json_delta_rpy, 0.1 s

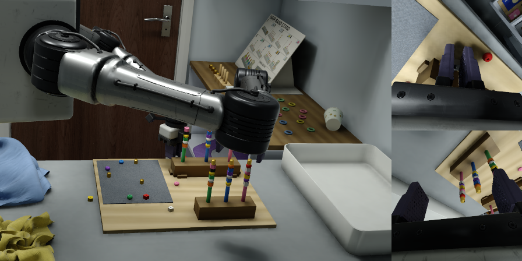R 491 -200 246, 0 0 -100, -70 71 0, 94. L 489 199 44, 0 0 -100, 93 37 0, 12. Base. Camera -179 -1295 831, 41 82 -39, 91 -40 11

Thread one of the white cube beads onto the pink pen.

{"left": {"position": {"x": 2.6, "y": -1.7, "z": 19.0}, "rotation": {"roll": 0.0, "pitch": -0.1, "yaw": 3.6}, "grip": 0.08}}
